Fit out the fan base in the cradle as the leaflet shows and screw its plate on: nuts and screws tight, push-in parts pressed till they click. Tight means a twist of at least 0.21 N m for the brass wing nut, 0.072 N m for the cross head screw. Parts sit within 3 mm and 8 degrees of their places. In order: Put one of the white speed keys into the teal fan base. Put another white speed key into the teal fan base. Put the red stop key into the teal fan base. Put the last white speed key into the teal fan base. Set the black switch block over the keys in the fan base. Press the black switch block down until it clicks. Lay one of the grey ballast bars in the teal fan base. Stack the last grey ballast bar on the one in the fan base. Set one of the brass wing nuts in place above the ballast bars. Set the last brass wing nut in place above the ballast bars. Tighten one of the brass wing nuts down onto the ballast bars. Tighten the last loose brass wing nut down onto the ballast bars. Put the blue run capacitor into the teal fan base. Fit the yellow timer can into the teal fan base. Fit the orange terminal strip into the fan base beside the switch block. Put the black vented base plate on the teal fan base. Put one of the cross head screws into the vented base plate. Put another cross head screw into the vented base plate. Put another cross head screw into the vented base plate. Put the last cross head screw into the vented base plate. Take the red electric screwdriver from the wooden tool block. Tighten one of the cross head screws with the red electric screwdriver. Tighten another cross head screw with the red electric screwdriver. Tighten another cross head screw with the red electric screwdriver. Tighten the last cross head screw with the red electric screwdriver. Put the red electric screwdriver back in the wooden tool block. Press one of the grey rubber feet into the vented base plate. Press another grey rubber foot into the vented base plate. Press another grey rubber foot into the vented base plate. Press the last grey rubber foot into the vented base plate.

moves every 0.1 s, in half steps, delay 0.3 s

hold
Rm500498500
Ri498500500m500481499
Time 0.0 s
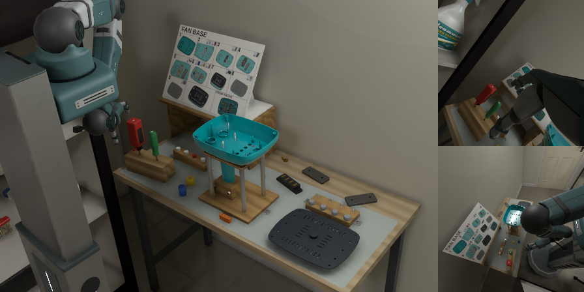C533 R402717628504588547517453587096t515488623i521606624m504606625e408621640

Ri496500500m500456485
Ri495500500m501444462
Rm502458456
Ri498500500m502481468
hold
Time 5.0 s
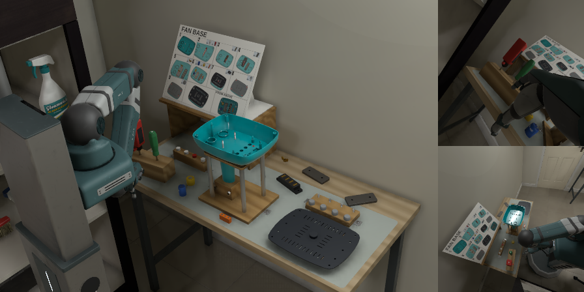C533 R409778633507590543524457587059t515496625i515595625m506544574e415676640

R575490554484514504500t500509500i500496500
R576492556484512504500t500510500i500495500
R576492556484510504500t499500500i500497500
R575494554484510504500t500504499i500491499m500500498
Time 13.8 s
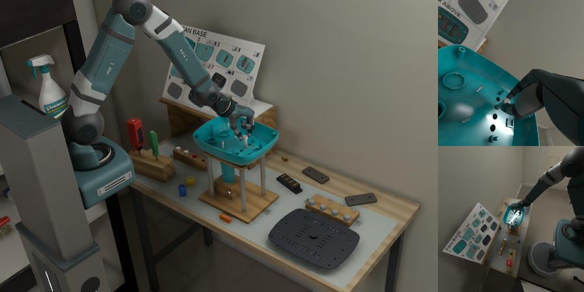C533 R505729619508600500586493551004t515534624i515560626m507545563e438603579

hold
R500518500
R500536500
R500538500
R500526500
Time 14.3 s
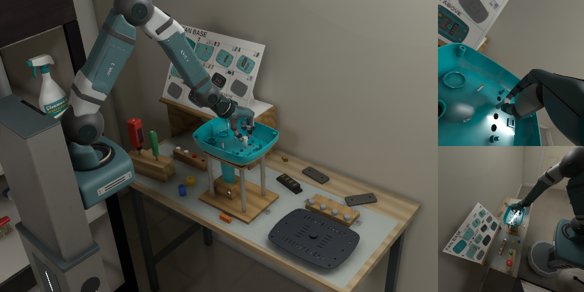C533 R505730619508600500586493551004t515534624i515560626m507545563e438604580

R499514498
hold
hold
R500500500t500511497i502488496
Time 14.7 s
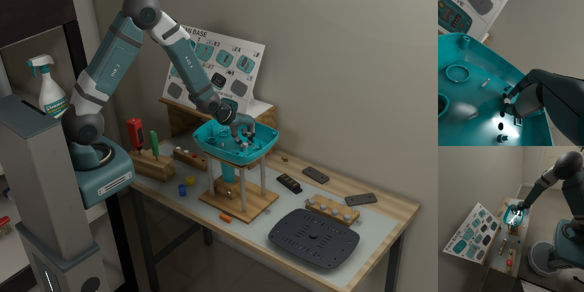C533 R505737619508600500586493551004t515534624i515560626m507545563e443608582

Rt500504499i501496499
R500494500t500499500i500501500
R500486500t500497500i499503500
R500466500t500495500i499505500
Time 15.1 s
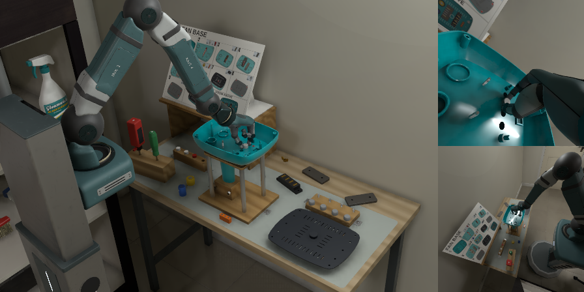C533 R505737619508600500586493551004t515534624i515560626m507545563e443608582

R500448500t500494500i499506500m500498503
R500440500i500505500m500499507
R500444500t500498500i500502500m500499505
R502464499m500500503
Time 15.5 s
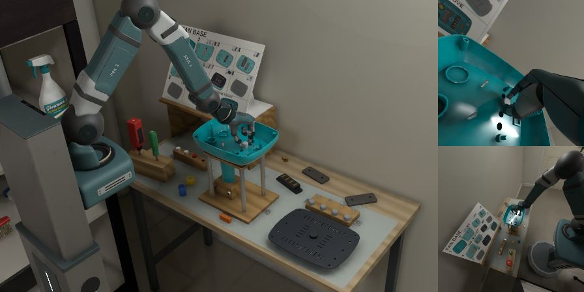C533 R505734619508600500586493551009t515530624i515563626m507545563e441606581

Rm500500502
hold
Rm500500502
R495498504t500495500i500505500m500500502
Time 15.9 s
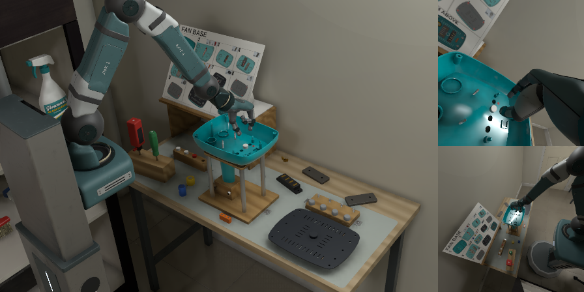C533 R505723619508600501586493551015t515526624i515568626m507543568e434600577

R478482520500494500500t500491500i500508500m500500502
R458466536501490502500m500500502
R438464550503488503500m500500502
R425474560505486502500m499501503
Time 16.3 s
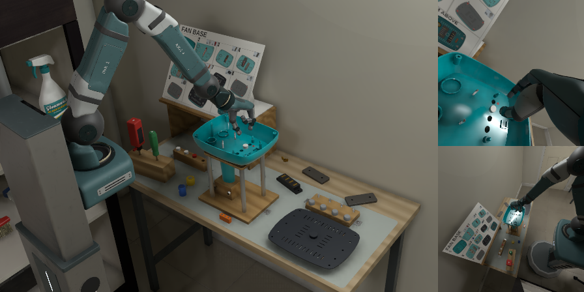C533 R505723619508600501586493551015t515526624i515569626m507543571e433600577

R418486564506484504500
R415496568507484506500
R416508571507484506500
R419518573507484506500
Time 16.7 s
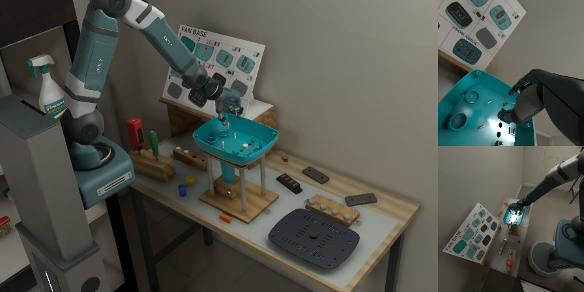C533 R493716629507600503581493558027t515518624i515576626m507543573e424596577

R421532574507484506500
R426542574507486506500
R432550574505488507500
R436558572505488507500
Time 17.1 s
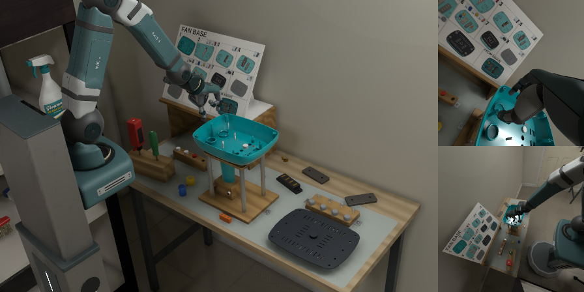C533 R476717643503600508574493567028t515517624i515576626m506544574e419596581

R440562571507488506500
R441566568507490506500
R443568568507492506500
R446572566505492507500
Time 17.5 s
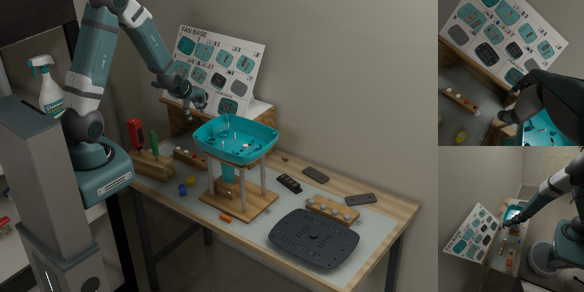C533 R462727657497599511568494573028t515517624i515576626m506544575e421601593

R450576565505492507500
R453578561505494507500
R459582559504494505500
R467586558504494505500
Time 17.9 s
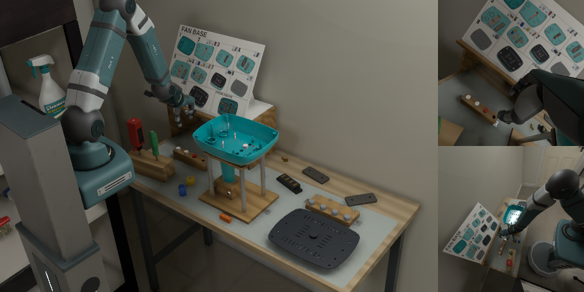C533 R451742671492599514563494578028t515517624i515576626m506544575e423611608

R474590555503496503500
R480590553503496503500
R483582545503496501500
R489568537500496500500
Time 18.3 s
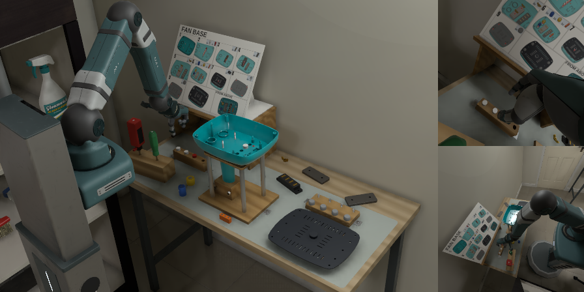C533 R442761685487598516559495581028t515517624i515576626m506544575e423631626

R495540521
hold
R500502500502500499500
hold
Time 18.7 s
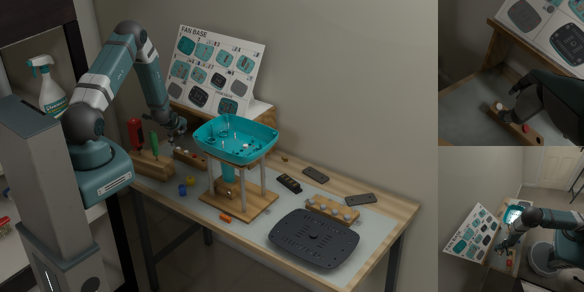C533 R439777694486598515556495582028t515517624i515576626m506544575e423645632

hold
hold
hold
R500514500t500506500i500494500
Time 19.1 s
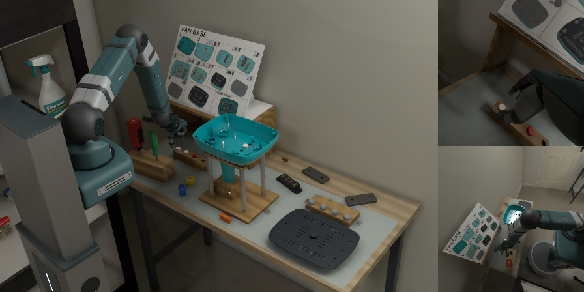C533 R439778695486598516556495582028t515517624i515576626m506544575e423645633

R499528498
R499530498i500493499
R499526498t500504500i500493499
R500518500t500504500i500494500
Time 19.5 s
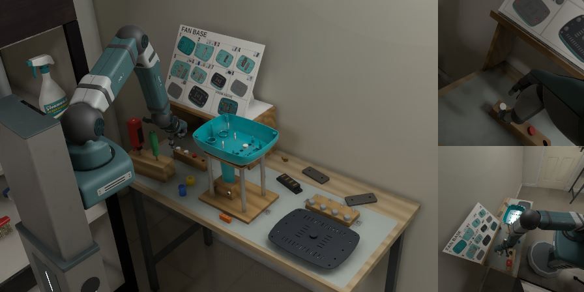C533 R439780695486598516556495582024t515520624i515574626m506544575e423646633

R500512500t500504500
Rt500504500i500496500
Rt500504500i500494500
Rt500504500i500494500
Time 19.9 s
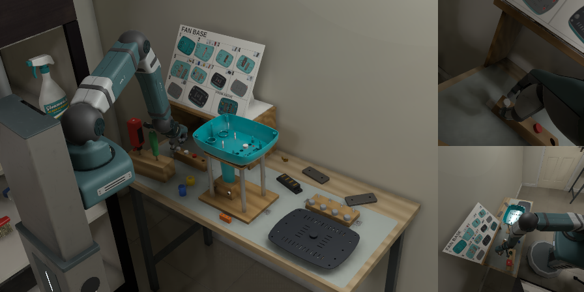C533 R438784695486598516556495582015t515525624i515566626m506544575e423651634

Rt500505500i500494500
Rt500504500i500499500
Rt500505500
Rt500503499i501493498m500500499
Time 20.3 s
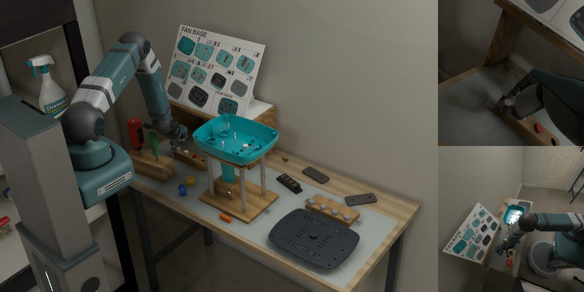C533 R439785695486598516556494582008t515530624i515561626m506544575e424652635

Rt500509497i502486496m500500497
Rt501514495i503481493
Rt501515495m500500497
Rt501516495i503483494m500500497
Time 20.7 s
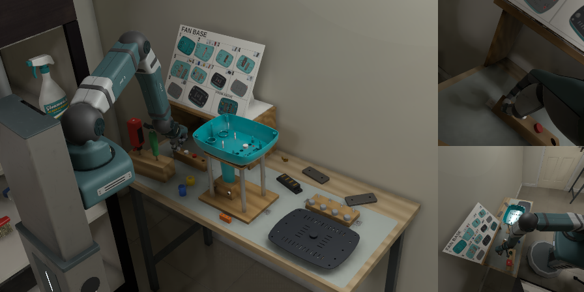C533 R438785695486598516556494582006t515532625i515561626m506544574e424652635

hold
Rm500500497
Rm500500497
hold
R499498498t502516495m500500497
R499488498
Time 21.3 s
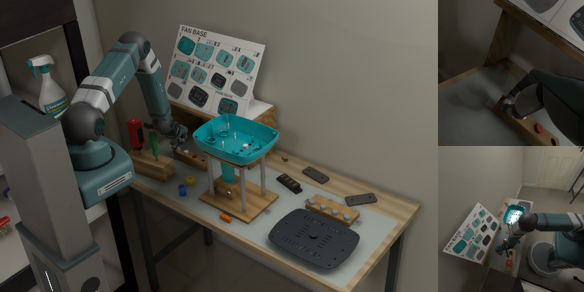C533 R439785695486598516556494582005t515532624i516559626m506545569e424652635

R500474500m500500497
R500464500
R500464500498500501500m500500497
R500466500
R500470500
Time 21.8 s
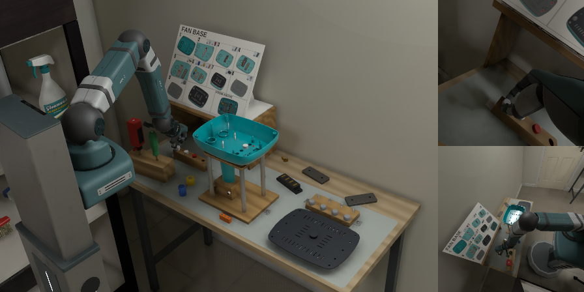C533 R439782695486598516556494582005t515532624i516559626m506545566e423650634

R500478500
R499482498
R499474487
R499456475500502500500
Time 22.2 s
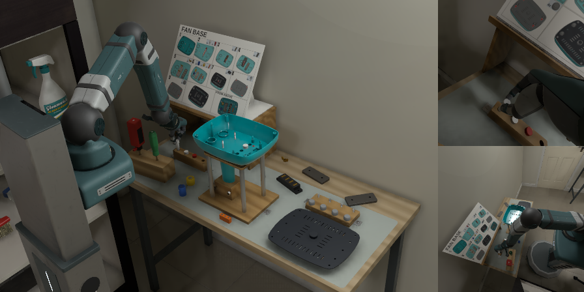C533 R439775694486598516556495582005t516532624i516559626m506545563e423643632

R499436460
R501420448500504500500
R507414441500506500500
R515412438500508500500
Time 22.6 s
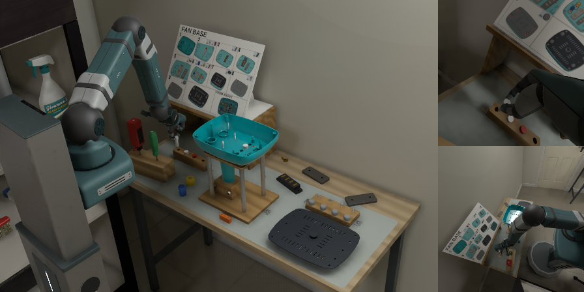C533 R438769692486598516557495582005t516532624i516559626m506545563e422637629

R523414439500510500500
R532416438498512501500
R541418439498514501500
R549422438498516501500
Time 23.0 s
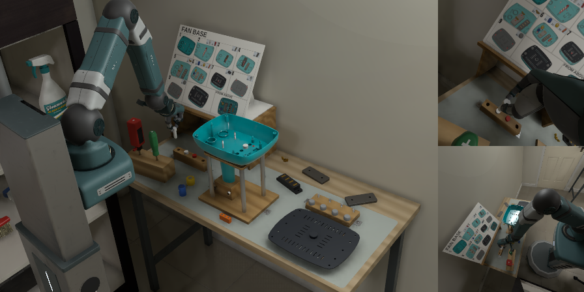C533 R440751680487598517560494580005t516532624i516559626m506545563e421620618

R552424436498518501500
R554426436498518501500
R559428436498520501500
R562430435498520501500
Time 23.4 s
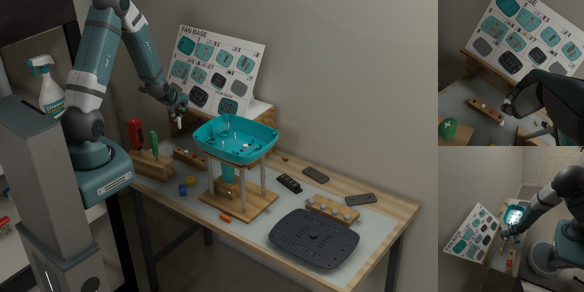C533 R448734667488598518568495573005t516532624i516559626m506545563e419605601

R564434434498522501500
R565438431500522500500
R571446429499524498500
R576454425499526498500
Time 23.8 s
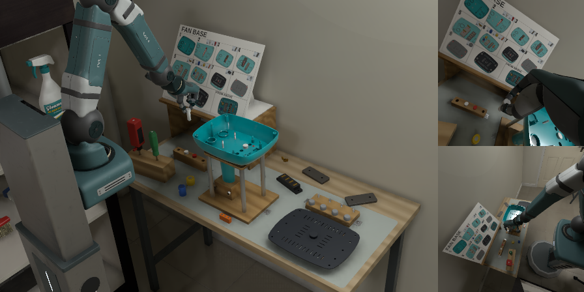C533 R459719654490598519578495563005t516532624i516559626m506545563e415596584

R582466423498526501500
R583480422498528501500
R587494421499528498500
R588506423499526498500
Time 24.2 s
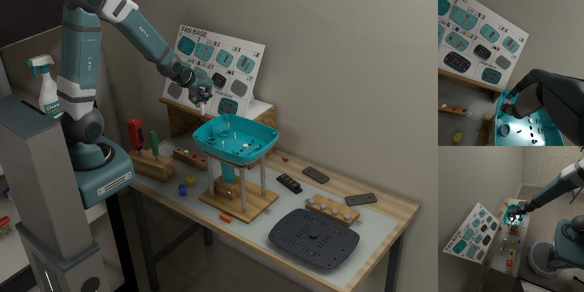C533 R473707640494598521587495548005t516532624i516559626m506545563e411591572

R586524423499526498500
R580542430499522498500
R556568450499516498500
R532588472
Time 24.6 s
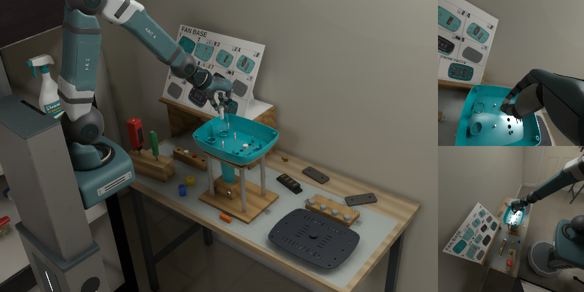C533 R489705625498598522595495531005t516532624i516559626m506545563e414591569

R514584486498504501500
R508566493
R502538495
hold
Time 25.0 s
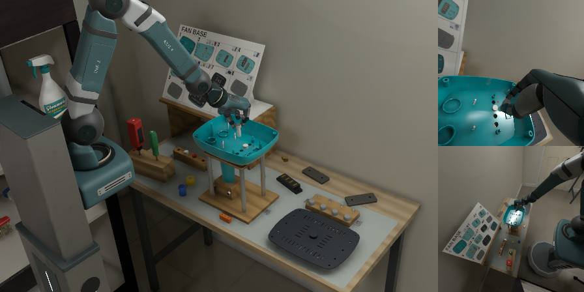C533 R501721615500598521598495520005t516532624i516559626m506545563e431598574

hold
R499498498499500498500
hold
R500500500
